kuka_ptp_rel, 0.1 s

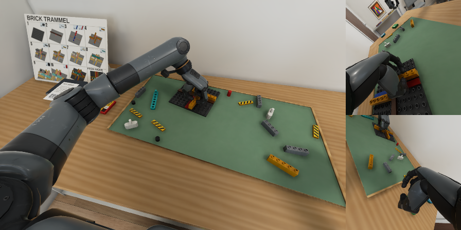R joints -21 57 50 129 90 -92 -12, 382 -453 121, 1 0 -100, 90 44 1, 7, tips 17 30 108, 25 63 109, 6 44 75, -13 40 66. L joints 63 39 -45 81 99 -80 -48, 609 42 33, -2 -2 -100, 10 100 -2, 3, tips 17 -32 107, 25 -58 109, 6 -44 65, -13 -41 59. Torso joints 502. Base. Camera 127 19 457, 66 16 -73, 24 -97 0

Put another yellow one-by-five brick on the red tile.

R: PTP_REL {A1 0.01, A2 0.01, A3 -0.03, A4 -0.05, A5 0.00, A6 0.01, A7 -0.03}
R: GRIP(6.4)
L: PTP_REL {A1 -0.03, A2 -0.22, A3 -0.11, A4 -0.32, A5 -0.12, A6 0.11, A7 -0.21}
L: GRIP(0.0)
